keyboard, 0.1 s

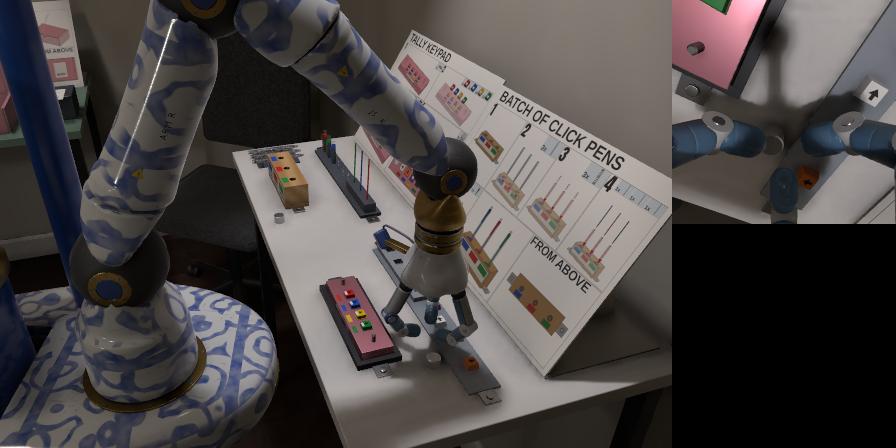R 121 553 624, -1 100 1, 96 1 27, 25, tips 0 -21 132, 17 10 133, -18 10 133. Camera 596, -1 52 86, 100 2 0

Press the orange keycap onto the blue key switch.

> d15 f5 s6
